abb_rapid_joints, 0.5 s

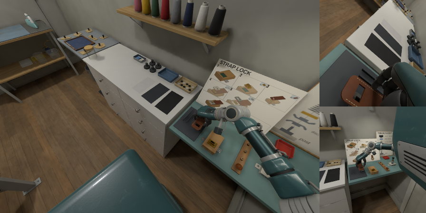R joints 58 12 -75 77 80 -56 -44, 507 167 61, 7 6 -100, -11 99 5, 28, tips 15 17 124, 15 76 125, 6 45 63, -10 42 56, -22 41 51. Torso joints 801. Base. Camera 104 55 655, 41 46 -79, 75 -66 0
MoveAbsJ [57.7,12.1,-75.1,77.4,80.1,-55.6,-43.8], vmax, fine, tool0;
g_MoveTo 28.4;
Set_thumb [14.9,17.2,124.0];
Set_index [15.5,76.4,125.3];
Set_middle [6.5,44.8,63.0];
Set_ring [-10.3,42.1,56.1];
Set_little [-22.0,41.4,51.1];
Set_torso [801.2];
Set_base [0.0,0.0,0.0];

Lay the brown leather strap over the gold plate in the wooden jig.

MoveAbsJ [51.0,30.3,-70.4,93.3,80.0,-51.6,-50.6], vmax, fine, tool0;
g_MoveTo 12.9;
Set_thumb [16.9,36.6,120.2];
Set_index [17.3,57.6,121.4];
Set_middle [6.5,44.9,63.0];
Set_ring [-10.3,43.5,55.4];
Set_little [-21.8,42.0,50.4];
Set_base [0.0,-0.2,0.0];
